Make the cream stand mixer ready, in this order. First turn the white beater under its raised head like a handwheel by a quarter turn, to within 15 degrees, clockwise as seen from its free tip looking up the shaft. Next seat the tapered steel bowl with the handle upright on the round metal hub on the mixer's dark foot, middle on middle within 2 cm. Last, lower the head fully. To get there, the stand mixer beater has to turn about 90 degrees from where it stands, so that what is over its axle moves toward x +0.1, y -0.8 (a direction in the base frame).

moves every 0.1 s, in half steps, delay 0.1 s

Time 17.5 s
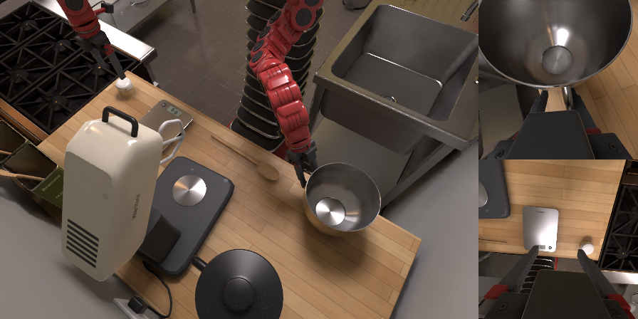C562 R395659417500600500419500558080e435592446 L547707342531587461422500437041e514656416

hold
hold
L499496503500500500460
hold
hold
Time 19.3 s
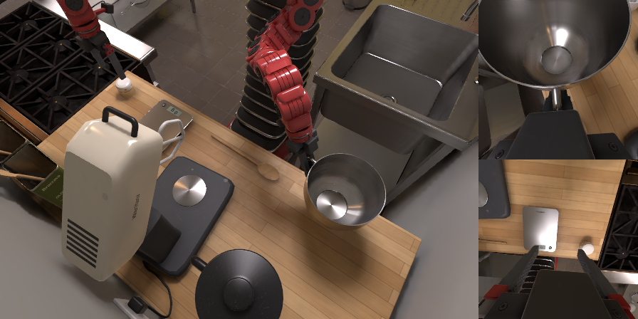C562 R395659417500600500419500558080e436592446 L545694342530588463423500437010e511649413

L501490502
hold
hold
L487490509496502498500
L468486514496504498500e471496521
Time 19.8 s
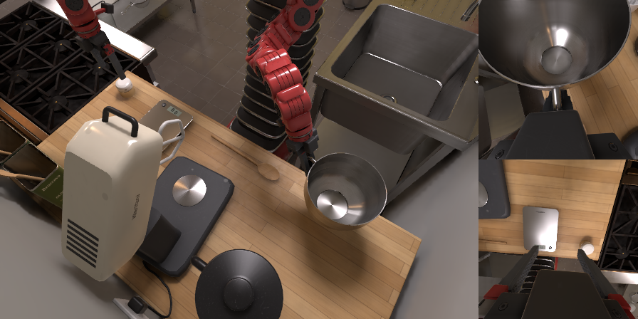C562 R395659417500600500419500558080e436592446 L545693342531588463423500437010e511649413

L439482523496508498500e452492533
R499498506 L414480532498512497500e439490545
L395482537498514497500e431490552
L386486538498514497500e434492553
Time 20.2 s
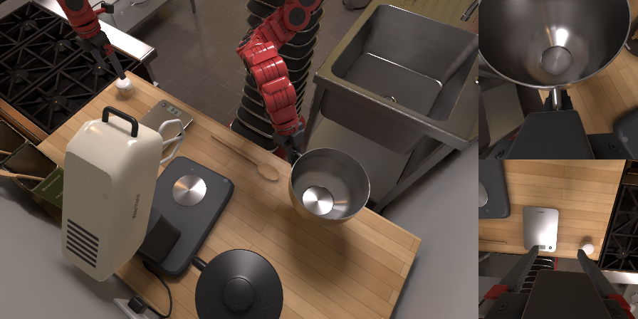C562 R395659417500600500419500558080e435592446 L530691347528587460419500442010e501646421

L383488536496514498500e438498552
L384490535496514498500e444508546
L385492532497514499500e451506539
L384494530497514499500e453500538
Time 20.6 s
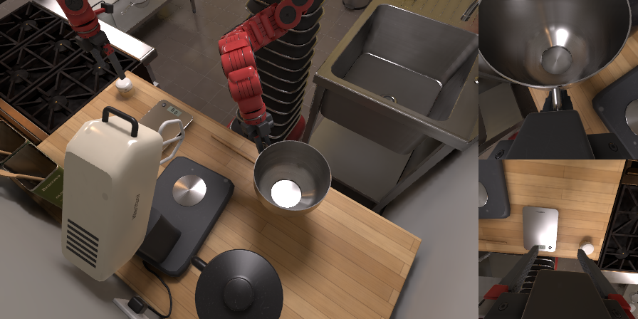C562 R395659417500600500419500558080e435592446 L511690353526587458415500448010e492646428

Re498498497 L383494529497516499500e456494536
L383496529496516498500e459490532
L384496528497514499500
L382496527497514499500
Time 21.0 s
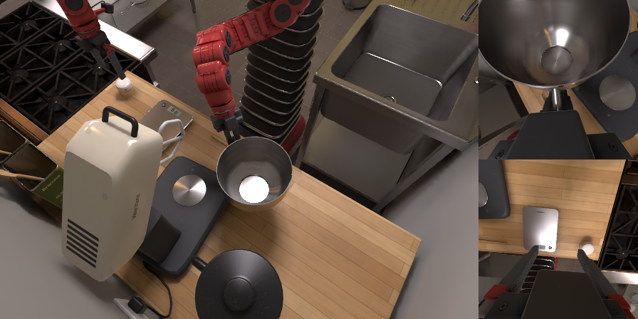C562 R395659417500600500419500558080e436592446 L489690358522587456410501456010e484645434

L384494523497514502500
L382494520496514501500
L383496519497514502500
L385500518497514502500
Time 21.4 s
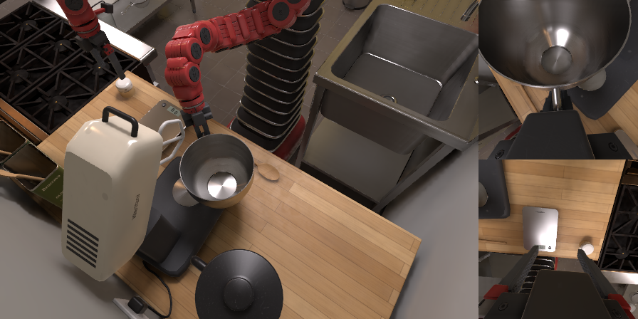C562 R395659417500600500419500558080e436592446 L463690363519587455406502465010e476641435

L392504513495514503500
L406510509497514502500
L437518503e491484468
L471524500e498496475
